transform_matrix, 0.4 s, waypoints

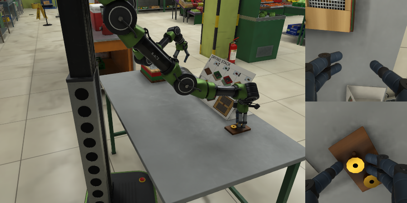R 680 -102 29, 0 0 -100, -18 -98 0, 38, tips 0 -31 146, 12 24 146, -12 24 147. L 503 596 165, -1 -1 -100, 97 25 -1, 47, tips 0 33 145, 12 -31 146, -12 -32 147. Base. Camera 110 -1150 746, 9 88 -46, 99 -10 -1
right matrix: 0.984 -0.177 0.000 0.680 -0.177 -0.984 -0.001 -0.102 0.000 0.001 -1.000 0.029; gripper: 0.038; thumb: 0.000 -0.031 0.146; index: 0.012 0.024 0.146; middle: -0.012 0.024 0.147
left matrix: -0.254 0.967 -0.007 0.503 0.967 0.253 -0.009 0.596 -0.008 -0.009 -1.000 0.165; gripper: 0.047; thumb: 0.000 0.033 0.145; index: 0.012 -0.031 0.146; middle: -0.012 -0.032 0.147
base: 0.000 0.000 0.000

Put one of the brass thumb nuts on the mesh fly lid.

right matrix: 0.984 -0.178 -0.001 0.680 -0.178 -0.984 0.001 -0.102 -0.001 0.000 -1.000 0.027; gripper: 0.006; thumb: 0.000 -0.012 0.141; index: 0.012 0.015 0.144; middle: -0.012 0.016 0.144
left matrix: -0.253 0.967 -0.008 0.504 0.967 0.253 -0.009 0.596 -0.007 -0.010 -1.000 0.164; index: 0.012 -0.032 0.146
